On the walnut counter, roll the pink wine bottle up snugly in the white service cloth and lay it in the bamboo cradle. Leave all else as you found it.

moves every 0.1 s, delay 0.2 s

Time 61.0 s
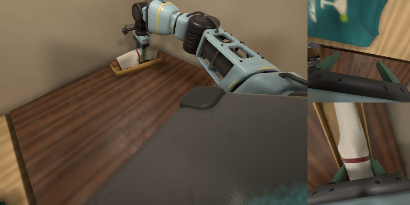C553 R478586409487599508447486584062e539535349 L404567236500600500428500569110e386529163

hold
hold
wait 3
R500499499
R500501499
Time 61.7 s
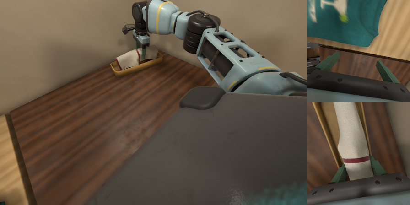C553 R478586409487599508447486584062e538535349 L403567237500600500428500569110e386529163

R501503499
R501503499
R500503499
R500503499
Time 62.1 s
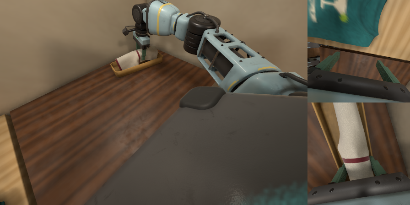C553 R478588409487599508447486584062e539536349 L403567237500600500428500569110e386529163

R501503499
R501502499
R500502499
R500502499
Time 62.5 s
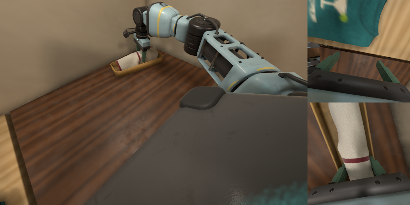C553 R478591409487599508447486584062e540537349 L403567237500600500428500569110e386529163

R501503499
R501503499
R500503499
R500502499
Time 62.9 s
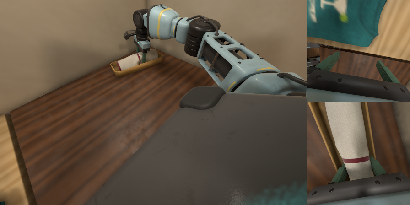C553 R478593409487599508447486584062e540538350 L403567237500600500428500569110e386529163

R500498499
hold
R500498500
hold
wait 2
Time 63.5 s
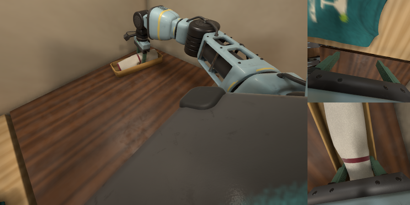C553 R478593409487599508447486583062e540538350 L403567237500600500428500569110e386529163

R500498500500500500510
R500500500
hold
R500501500
hold
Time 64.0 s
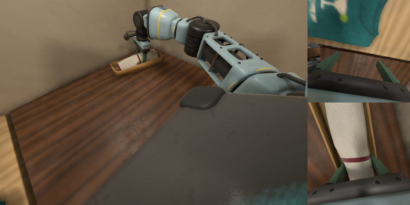C553 R478593409487599508447486583072e540538350 L403567237499600500428500569110e386529164

R500499500
R501495499
R502488499
R503482499
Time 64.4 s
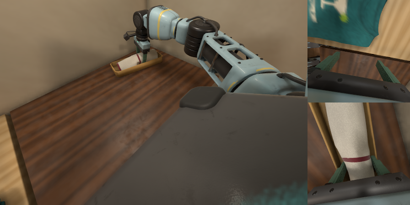C553 R478592409487599508447486584072e540538350 L403567237500600500428500569110e386529163

R503477497
R504473494
R506471488
R508470483500500500513
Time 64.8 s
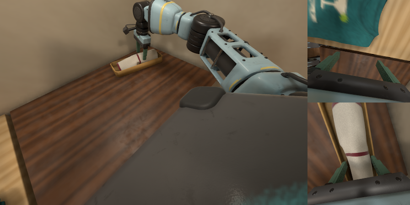C553 R480583407487599508447486584072e543534350 L403567237500600500428500569110e386529164

R510469479
R511468476499500500523e524486499
R510469475e521485498
R509472477499500499513
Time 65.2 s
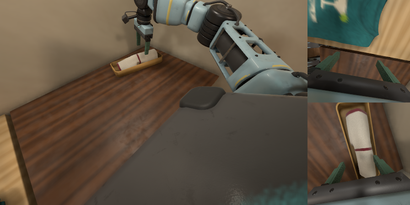C553 R484569398486599508447486584097e554528350 L403567237500600500428500569110e386529164

R508479482
R505485488500499500500
R503492494
hold
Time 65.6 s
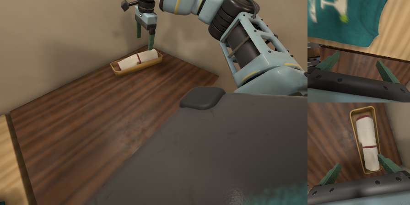C553 R488559390487599508447486583110e560524349 L403566237500600500428500569110e386529164

R499500499
hold
hold
hold
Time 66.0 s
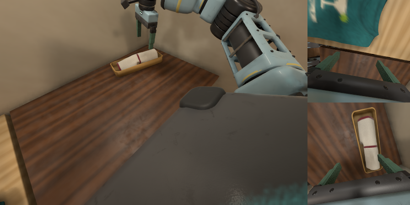C553 R488558389487599508446486583110e560524349 L403566237500600500428500569110e386529164

hold
hold
hold
hold
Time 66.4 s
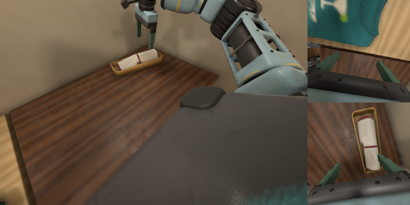C553 R488558389487599508446486583110e560524349 L403566237500600500428500569110e386529164

hold
hold
hold
hold
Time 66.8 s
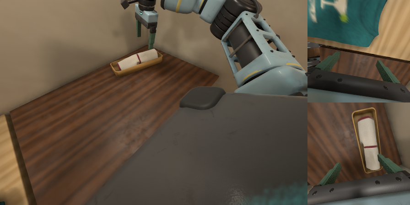C553 R488558390487599508446486583110e560524349 L403566237500600500428500569110e386529164

done
